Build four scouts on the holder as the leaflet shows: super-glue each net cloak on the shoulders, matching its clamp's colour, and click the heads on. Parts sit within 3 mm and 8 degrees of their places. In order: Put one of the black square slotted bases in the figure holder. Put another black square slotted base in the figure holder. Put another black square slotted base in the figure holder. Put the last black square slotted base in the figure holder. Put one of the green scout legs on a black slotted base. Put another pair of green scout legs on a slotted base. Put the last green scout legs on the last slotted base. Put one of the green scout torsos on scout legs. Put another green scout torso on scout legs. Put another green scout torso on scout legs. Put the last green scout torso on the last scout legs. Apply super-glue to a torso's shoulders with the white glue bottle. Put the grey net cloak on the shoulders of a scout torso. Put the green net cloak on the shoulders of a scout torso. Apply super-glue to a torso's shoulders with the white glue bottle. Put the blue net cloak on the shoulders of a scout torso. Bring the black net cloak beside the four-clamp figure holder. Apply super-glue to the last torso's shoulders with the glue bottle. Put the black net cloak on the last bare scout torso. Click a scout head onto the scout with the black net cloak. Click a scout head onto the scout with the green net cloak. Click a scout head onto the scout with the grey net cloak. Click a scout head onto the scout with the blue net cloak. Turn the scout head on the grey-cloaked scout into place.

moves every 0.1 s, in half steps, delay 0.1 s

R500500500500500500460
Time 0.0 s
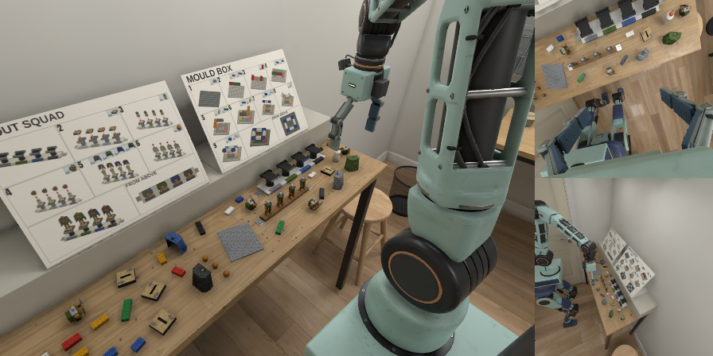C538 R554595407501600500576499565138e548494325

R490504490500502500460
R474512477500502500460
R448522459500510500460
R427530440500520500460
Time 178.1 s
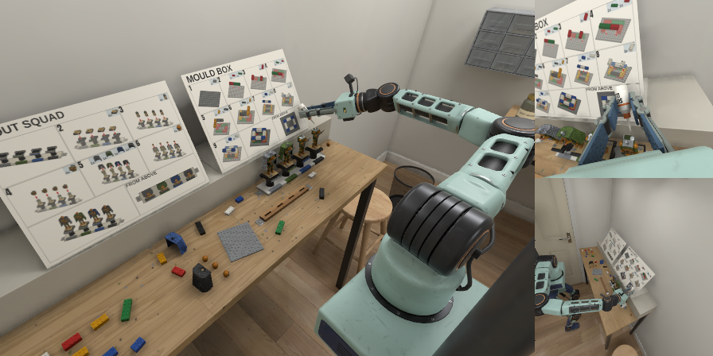C538 R533614487417538541544500590025e630579380

hold
hold
R498488499
R501476498498502503500
R517478490482508509500
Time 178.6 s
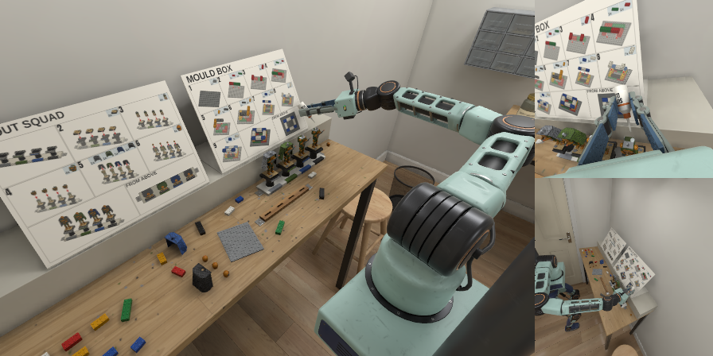C538 R533612487417538541544500590025e630578380

R533494481465516515500
R539504479452522523500
R538510477442526528500
R536512479439528528500
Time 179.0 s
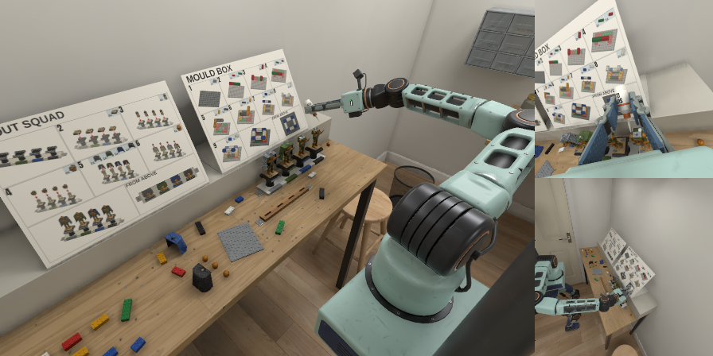C538 R538610484417538541552525581025e633573376

R536514479439528528500
R535514481439528528500
R537516482438528530500e510480482
R534518482439528528500e509484484
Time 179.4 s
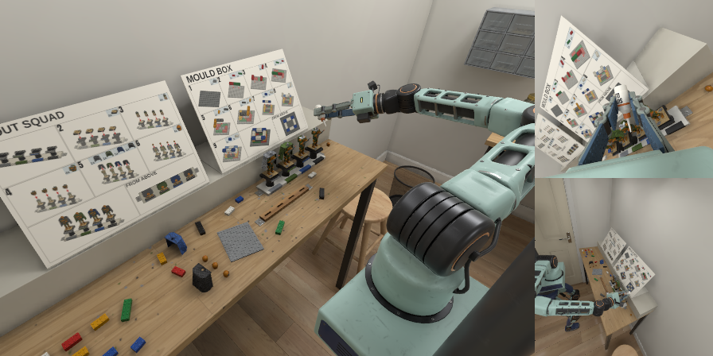C538 R547613479418539542556568547025e636567370

R536520484439528528500e506480485
R535520485439530528500
R535522485438530530500
R532526488439530528500
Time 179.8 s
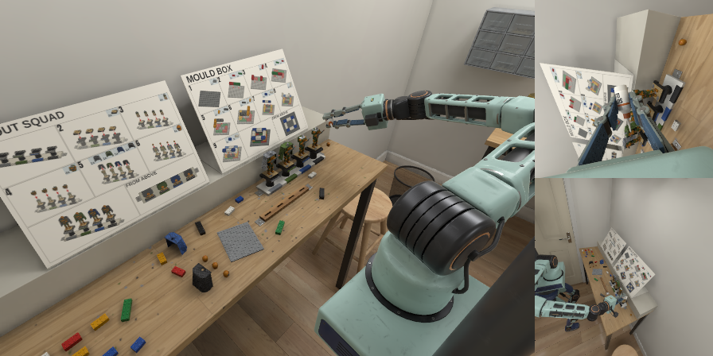C538 R553616476418540542546589504025e637562366

R532530493441530529500
R528532498441530529500
R525536503441530529500
R518540505441530529500
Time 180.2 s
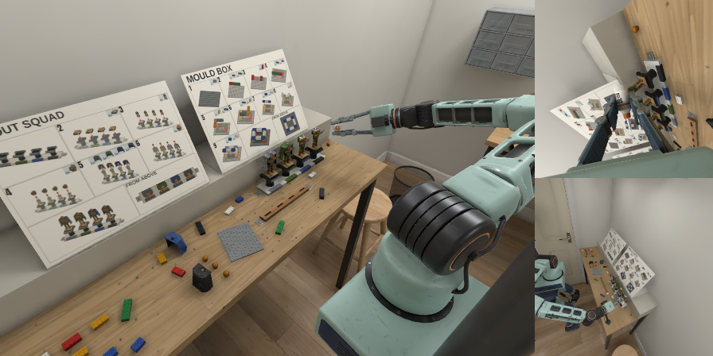C538 R561623474419541542516584449025e637559366

R513542506439532528500
R510542507439532528500
R505542506442532528500
R505544506442532528500e489510519
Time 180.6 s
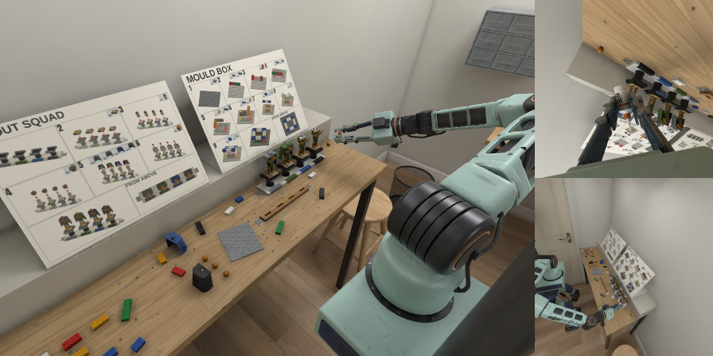C538 R565632475420543542483552416025e634558370

R507544505442532530500e490512518
R503546502453526526500e490514518
R500546503466520518500e493520517
R502542501483510507500
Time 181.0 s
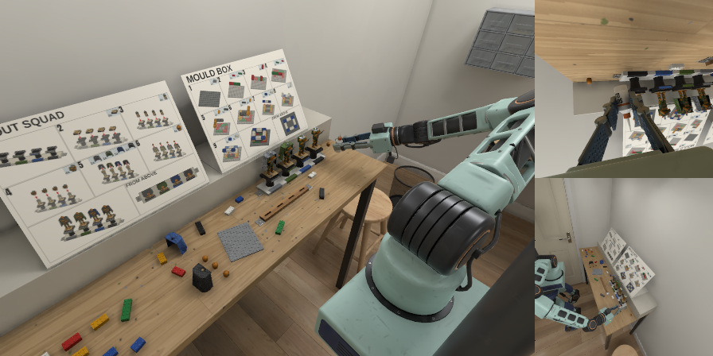C538 R566642476421543543456509410025e631561375

R500536500493504503500
R500528500
R500520500
R501514498
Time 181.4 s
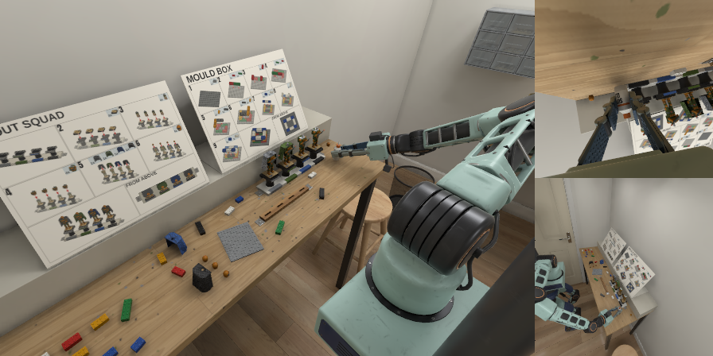C538 R566650476421544543452500412025e631566377

R500510500
R500506500
hold
hold
R500502500500500500517
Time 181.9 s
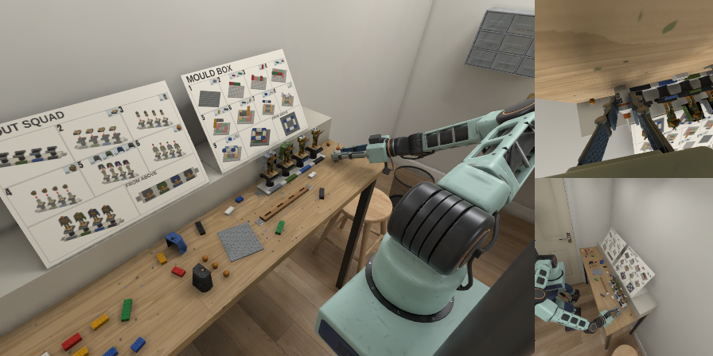C538 R566652476421544543452500412025e631567377

hold
hold
hold
hold
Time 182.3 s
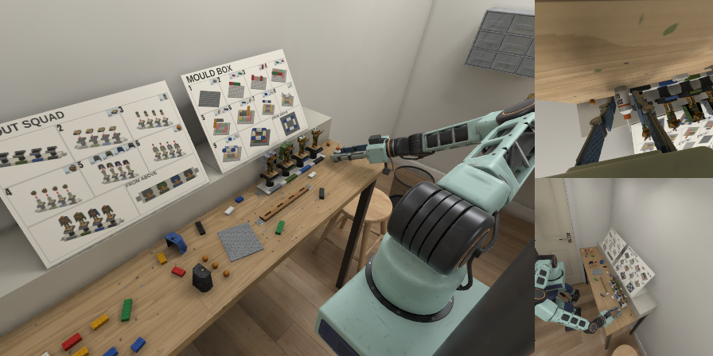C538 R566652476421544543452500412042e631568377

hold
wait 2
R508496496
R516492491
R527486485
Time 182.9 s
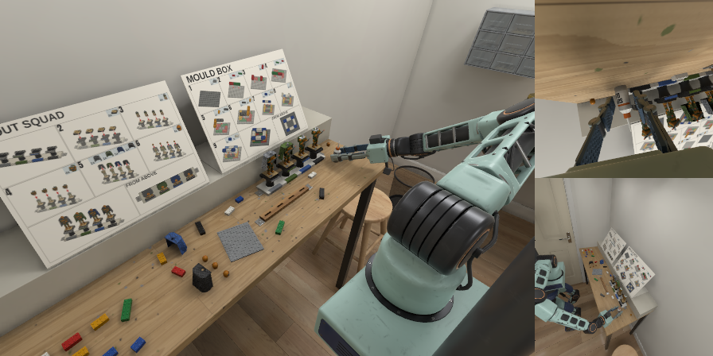C538 R567652475421544543452500412042e631567377

R530478482498500499520
R519450487501498496500
R500422490504496491500
R477410477507490483500
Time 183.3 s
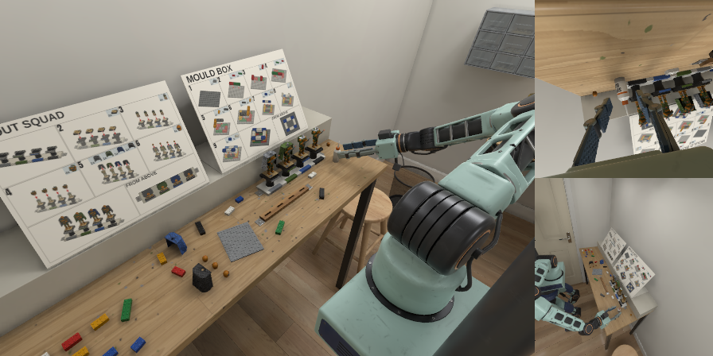C538 R572644472422545543452502412060e633561373

R461414458510486475500e475392463
R444444437512484469500e473400459
R430480419513482468500
R418498411512480469500
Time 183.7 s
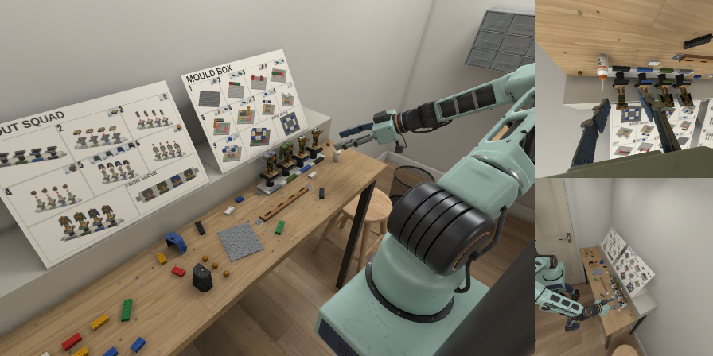C538 R564629464427555541461515409062e628539365

R418504408510480468500
R416506410510478468500
R412506409507476469500
R412506412506474470500
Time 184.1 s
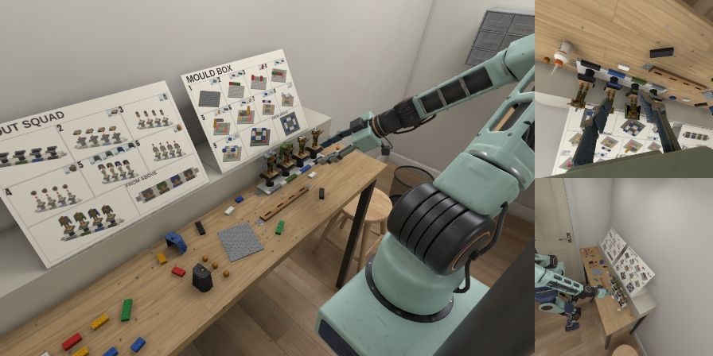C538 R544629442438570535483532407062e619523359

R410506413506474470500
R411506414506474470500
R410504415506474470500
R406504418503472471500
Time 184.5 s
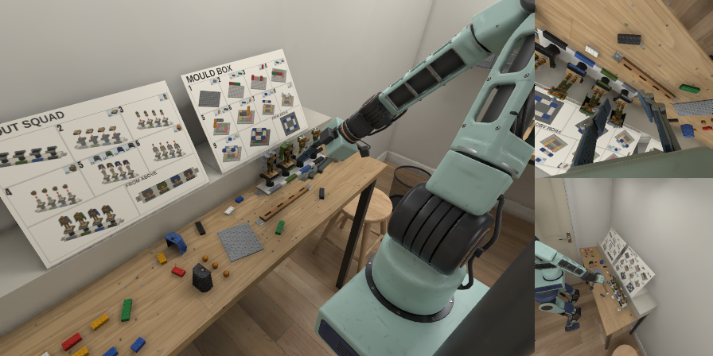C538 R525631423449581529509538408062e600509358

R407506423502472472500e367454485
R415504433500474476500e384468480
R423504439500476478500e398478478
R427502444499478480500e411486477
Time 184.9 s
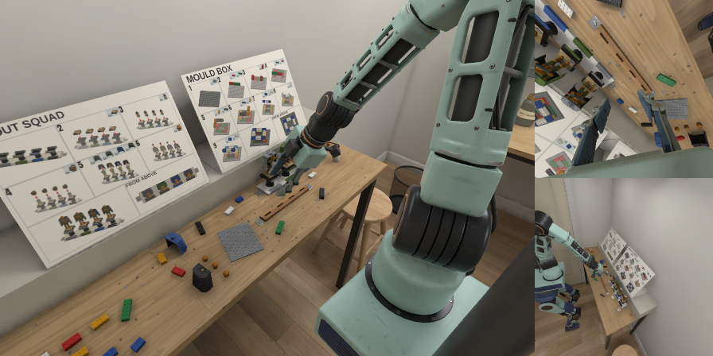C538 R506631408461590522534536413062e572499355

R425502443499478480500e422494482
R426502446499478480500e434500490
R420504444499476480500e433506498
R407504440498472479500
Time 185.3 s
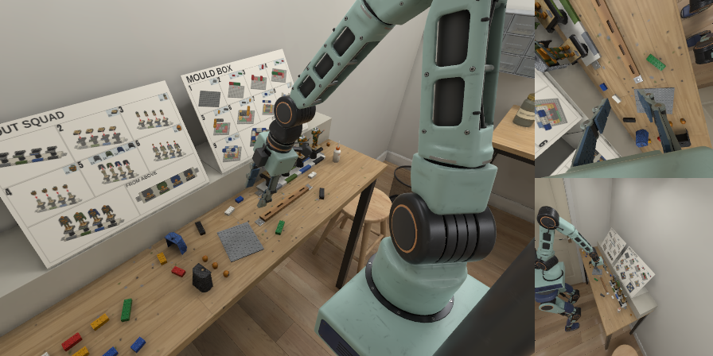C538 R490632396472595516553529421062e555497351

R401504436496470478500
R396504432494468477500
R396504435493468478500
R394504436492468480500
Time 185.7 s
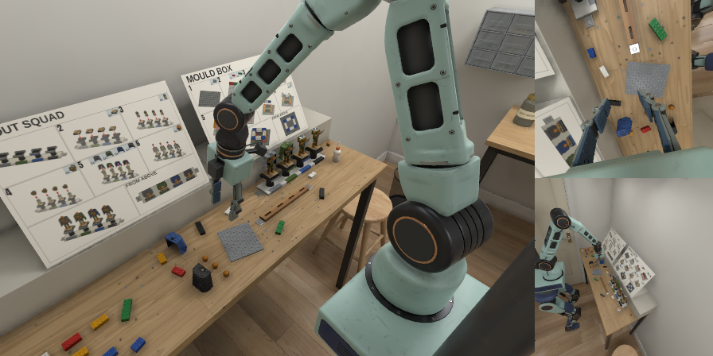C538 R468633383486599508574516434062e539501353

R394504438493470483500
R397506441493474485500
R415512451495482489500
R441522466496490495500
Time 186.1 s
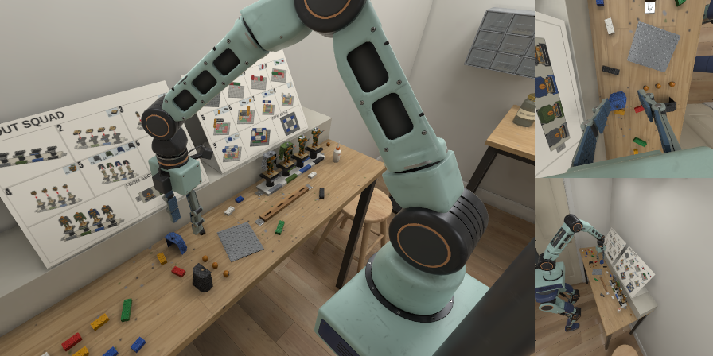C538 R445634370499600501587501451062e520512358

R468520483
R489510495
hold
R500500500
